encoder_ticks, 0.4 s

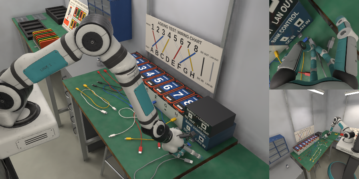R joints 31 51 108 133 23 24, 634 -261 37, 64 -6 -77, -76 7 -64, 3, tips 0 -7 143, 89 -29 145, 8 7 145, -8 8 144, -89 -29 145. Torso joints 737. Base. Camera 74 -789 861, 42 71 -57, 86 -52 -1
2400,2631,3275,3567,2307,2321,3,0,-7,143,89,-29,145,8,7,145,-8,8,144,-89,-29,145,737,0,0,2048

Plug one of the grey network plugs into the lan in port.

2404,2628,3274,3544,2311,2330,0,0,-7,143,89,-29,145,4,7,144,-5,7,143,-89,-29,145,737,0,0,2048
